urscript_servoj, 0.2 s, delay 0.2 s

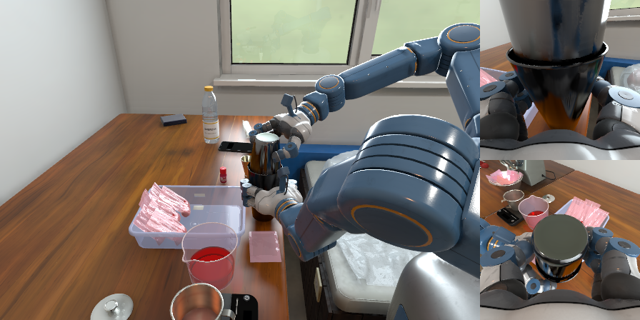R joints 107 41 88 121 4 25 7, 444 -323 949, 70 55 -46, 61 -79 0, 56, tips 0 -41 115, 19 36 117, -11 40 117. L joints -22 70 14 103 145 52 -106, 447 -311 848, 39 -92 -10, -92 -39 0, 72, tips 0 48 116, 15 -48 117, -15 -45 117. Torso joints 56. Camera 457 319 1260, 8 -88 -47, -100 -8 -1
servoj([1.8740, 0.7193, 1.5386, 2.1148, 0.0649, 0.4281, 0.1287]) # right
rq_move(130) # right
set_thumb([0.000, -0.041, 0.115]) # right
set_index([0.019, 0.036, 0.117]) # right
set_middle([-0.011, 0.040, 0.117]) # right
servoj([-0.3927, 1.2206, 0.2456, 1.7986, 2.5394, 0.9079, -1.8470]) # left
rq_move(95) # left
set_thumb([0.000, 0.048, 0.116]) # left
set_index([0.015, -0.048, 0.117]) # left
set_middle([-0.015, -0.045, 0.117]) # left
set_torso([0.056])

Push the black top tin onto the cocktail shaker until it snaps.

servoj([1.8785, 0.7213, 1.5464, 2.1102, 0.0711, 0.4374, 0.1318]) # right
rq_move(164) # right
set_thumb([0.000, -0.023, 0.111]) # right
set_index([0.016, 0.023, 0.113]) # right
set_middle([-0.015, 0.024, 0.114]) # right
servoj([-0.3913, 1.2200, 0.2460, 1.7999, 2.5376, 0.9083, -1.8454]) # left
rq_move(128) # left
set_thumb([0.000, 0.029, 0.113]) # left
set_index([0.015, -0.031, 0.115]) # left
set_middle([-0.015, -0.030, 0.115]) # left
